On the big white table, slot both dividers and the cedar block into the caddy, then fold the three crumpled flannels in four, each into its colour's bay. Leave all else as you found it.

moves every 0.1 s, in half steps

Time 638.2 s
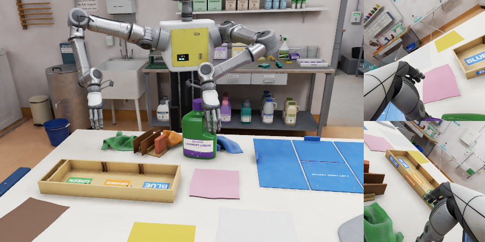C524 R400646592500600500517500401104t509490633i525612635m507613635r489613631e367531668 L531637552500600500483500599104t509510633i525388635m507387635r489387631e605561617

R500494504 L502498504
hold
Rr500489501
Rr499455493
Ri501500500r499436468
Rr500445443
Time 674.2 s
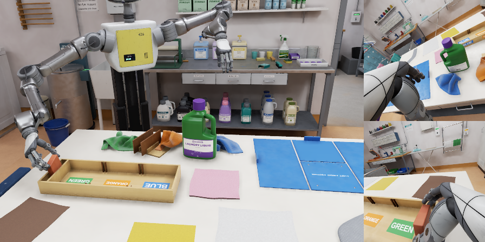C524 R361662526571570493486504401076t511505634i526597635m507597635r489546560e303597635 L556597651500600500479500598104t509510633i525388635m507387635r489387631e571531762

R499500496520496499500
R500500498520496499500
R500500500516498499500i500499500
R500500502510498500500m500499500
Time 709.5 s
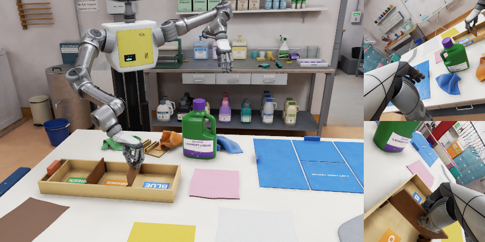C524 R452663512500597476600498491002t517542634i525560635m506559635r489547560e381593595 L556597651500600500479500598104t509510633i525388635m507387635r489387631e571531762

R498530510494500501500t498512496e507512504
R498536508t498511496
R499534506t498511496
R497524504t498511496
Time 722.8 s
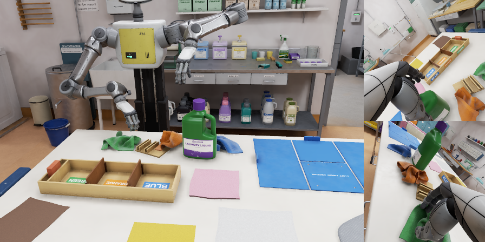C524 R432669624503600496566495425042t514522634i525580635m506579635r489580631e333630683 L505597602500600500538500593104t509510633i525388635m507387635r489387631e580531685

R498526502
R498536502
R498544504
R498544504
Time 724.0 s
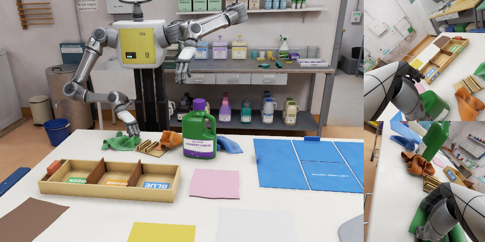C524 R431683624503600496566495425038t514523634i525578635m506577635r489578631e336635688 L505597602500600500538500593104t509510633i525388635m507387635r489387631e580531685

Ri500496500m500496500
Rt501503500i500496500m500496500r500495500
Rt501503500i500496500m500496500
Ri500496500m500496500r500496500
Rt501503500i500496500m500496500r500496500
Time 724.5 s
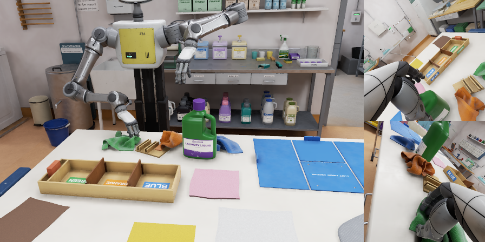C524 R431683624503600496566495425030t514526634i525572635m506572635r489573631e336635688 L505597602500600500538500593104t509510633i525388635m507387635r489387631e580531685

Rt501504500i500496500m500496500r500496500
Ri500496500m500496500r500496500
Rt501504500i500496500m500496500r500496500
Rt501504500i500496500m500496500r500496500
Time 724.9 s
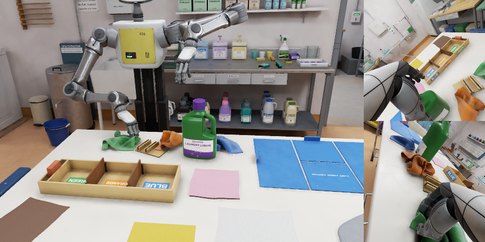C524 R431683624503600496566495425023t515528634i525568635m506567635r489569631e336635688 L505597602500600500538500593104t509510633i525388635m507387635r489387631e580531685

Ri500496500m500496500r500496500
Rt501504500i500496500m500495500r500496500
Rt501504500i500496500m500495500r500496500
Rt501504500i500496500m500495500r500496500
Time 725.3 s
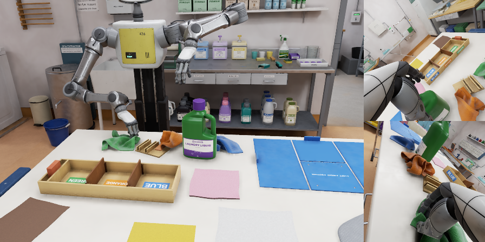C524 R432683624503600496566495425015t515531634i525563635m506562635r489565631e336635688 L505597602500600500538500593104t509510633i525388635m507387635r489387631e580531685

Rt501504500i500496500m500495500r500496500
Rt501504500i500496500m500495500r500496500
Rt501504500i500495500m500495500r500496500
Rt501505500i500495500m500495500r500496500
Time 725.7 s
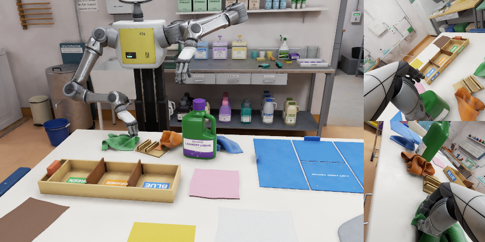C524 R432683624503600496566495425006t516535634i525558636m506556636r489560631e336635688 L505597602500600500538500593104t509510633i525388635m507387635r489387631e580531685

Rt501505500i500495500m500494500r500496500
Rt500502500i500494499r500495500
Rt501508498i499496498m500497498r500494500
Rt502517495i498492497m499494497
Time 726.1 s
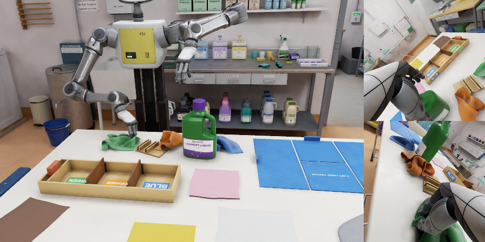C524 R432683624503600496566495425003t516534635i525553635m507554637r489555631e336635688 L505597602500600500538500593104t509510633i525388635m507387635r489387631e580531685

Rt503525491i497489495m499492495r500496500
Rt503527491i497489495
Rt503527491
Rt503526491
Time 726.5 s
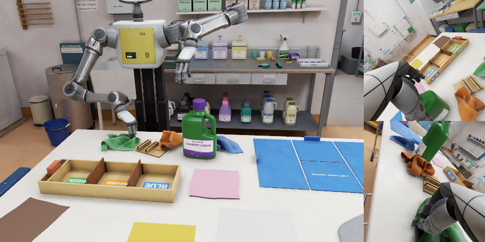C524 R432683624503600496566495425001t516535635i523552635m506553636r489552632e336635688 L505597602500600500538500593104t509510633i525388635m507387635r489387631e580531685

Rt503526491
Rt503525491m500492496
Rt503525491
Rt503525491
R498504504t503525491 Lt500498500i500502500m500502500r500502500
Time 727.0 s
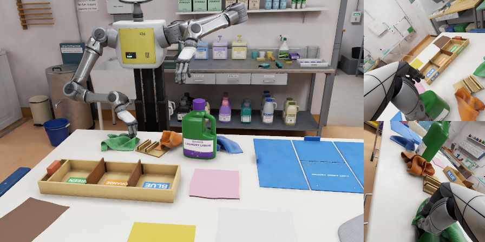C524 R432683624503600496566495425001t516536635i523554636m508553636r489552632e336635688 L505597602500600500538500593104t509510633i525388635m507387635r489387631e580531685

R498496504t503525491 L494502504500498502500t501495501i500505501m500505500r500505500
R498482504t503525491 L488506506500496506500t501492500i500508500m500508500r500508500
R498462502t503525491 L478512509500494512500t502491500i500509500m500510500r500510500
R498440502t503525491 L469516513499492516500t502490500i500510500m500511500r500511500
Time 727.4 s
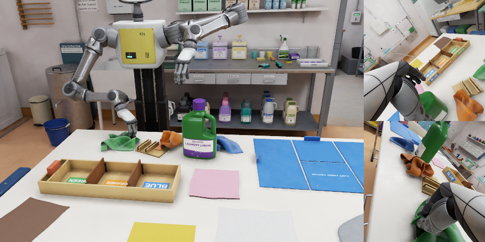C524 R431680624503600496566495425001t516537635i523554636m508553636r489552632e335634687 L502599603496600500536502593090t510502634i525397635m506395635r489395631e580532685

R496420500t503525491e485468465 L463522517501488520500t502490500i500510500m500511500r500511500
R492406500t503525491e484460459 L457528518501486526500t502489500i500511500m500511500r500511500
R488396498t503525491e482452455 L451532518501484530500t502489500i500511500m500511500r500511500
R488390498t503525491 L447534520499482530500t502489500i500511500m500511500r500511500
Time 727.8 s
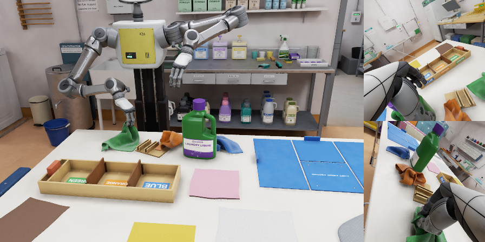C524 R430662624504600496566494425001t516537635i523554636m508553636r489551632e332627680 L493604605479598499526506596064t512489634i525410635m506409635r489409631e580536683

R484386495t503525491 L445536522501482532500t502489500i500511500m500511500r500511500
R484386497502500502500t503525491m498491496 L445536524501482534500t502490500i500511500m500511500r500511500
R482386497t503525491 L445536524501482534500t501491501i500505500m500505500r500505500
R482386495t503525491i498486494 L443538524501482532500t500498500i500505500m500505500r500505500
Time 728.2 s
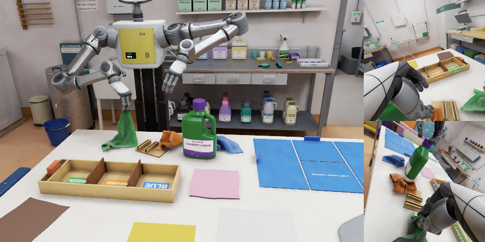C524 R427639623503600496566495425001t516537635i523554636m507553636r489551632e329616671 L481612609458591495511510599039t514477634i525422636m506422635r489422631e580545679

R482384495t503525491 L443538522501482534500t500498500i500503500m500503500r500503500
R480386495502500500500t503525491 L443538522499482534500t500499500m500501500
R470394493t503525491 L443538524499480534500t501489498i500506499m500502499e487596471
R458404486502500502500t503525491 L443538524501480534500t500499500i500501500m500501500
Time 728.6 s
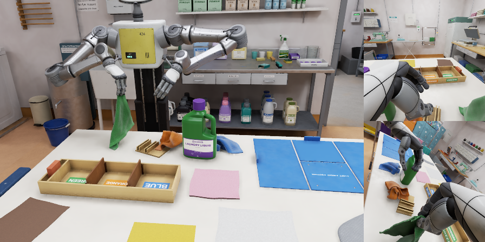C524 R424618622503600497566496425001t516537635i522554636m507553636r489551632e325601663 L471618613441580490497511599034t514475634i525425636m506424635r489424631e579562673

R441418480t503525491 L441540524501482534500t500496499i500502499m500502499
R425430475502500502500t503525491 L439542524501482534500t499504501i500497500m500500501
R411444471t503525491 L437542524501480534500i500498500
R405450466502500502500t503525491 L437540524501480534500
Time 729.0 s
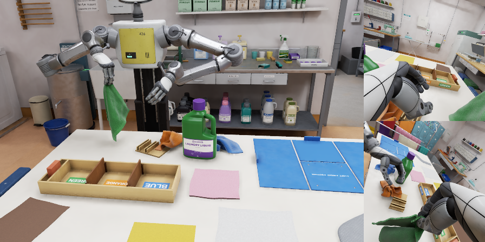C524 R411602617502600498567497425001t516537635i522554636m507553636r489551632e315588665 L458626617426564481481508598030t515472634i525427635m506425635r489425631e574588671

R405456466504498502500t503525491 L441540524499482532500e449650530
R411460469t503525491 L447536522499484530500e444654554
R433470477502500502500t503525491 L461528519501486522500e450624556
R456478486t503525491 L473518513501490516500e462580541
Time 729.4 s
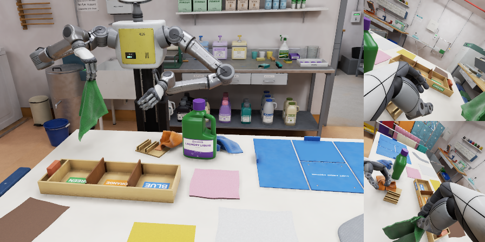C524 R391594609501600500567500426001t516537635i522554636m507553636r489551632e306580671 L446634621416546470467501594032t515473634i525425635m506425636r489425631e563616680

R478488493t503525491 L488508508e479538519
Rt503525491 L496502504e492514506
Rt503525491 L500500502e498502500
Rt503525491 Le500498498
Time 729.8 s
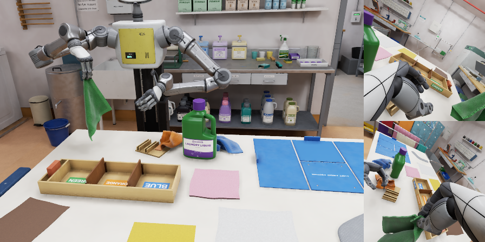C524 R388592608500600500567500426001t516537635i522554636m507553636r489551632e305579672 L444635621415543469465500594032t515473634i525425635m506425636r489425631e561622683

Rt503525491
Rt503525491
Rt503525491
R502500504t503525491 L498500500
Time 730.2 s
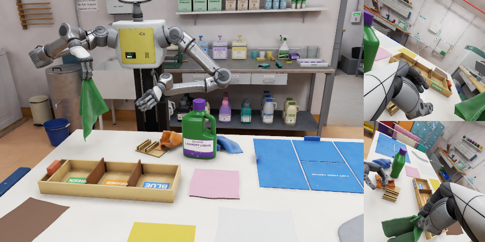C524 R388592608500600500567500426001t516537635i522554636m507553636r489551632e305579672 L444635621415543469465500594032t515473634i525425635m506425636r489425631e561621683

Rt503525491
Rt503525491
R500498504t503525491
Rt503525491 L500498504
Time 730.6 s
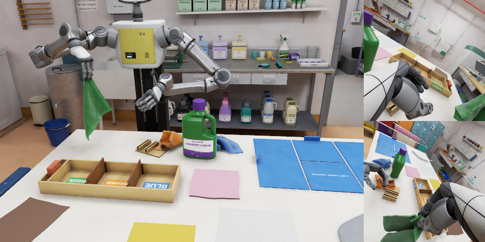C524 R389592608500600500567500426001t516537635i522554636m507553636r489551632e305579672 L444635621415543469465500594032t515473634i525425635m506425636r489425631e561621683

Rt503525491
Rt503525491
Rt503525491 L500498502 E497498
Rt503525491 E479489
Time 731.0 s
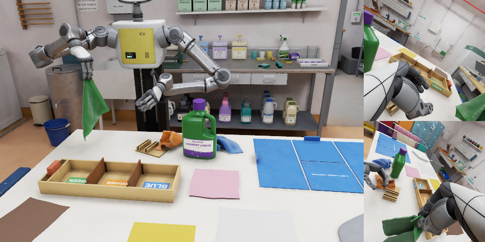C524 R389592608500600500567500426001t516537635i522554636m507553636r489551632e305579672 L444635621415543469465500594032t515473634i525425635m506425636r489425631e561622683

Rt503525491 E450473
Rt503525491 E421457
Rt503525491 E406449
Rt503525491 E414453
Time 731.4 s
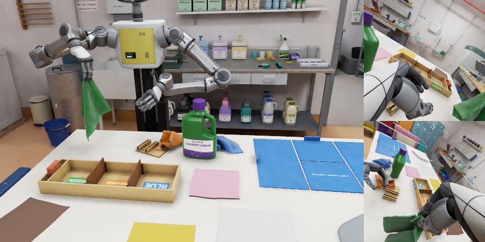C524 R389592608500600500567500426001t516537635i522554636m507553636r489551632e305579672 L444635621415543469465500594032t515473634i525425635m506425636r489425631e561621683

Rt503525491 E442468
Rt503525491
Rt503525491
Rt503525491
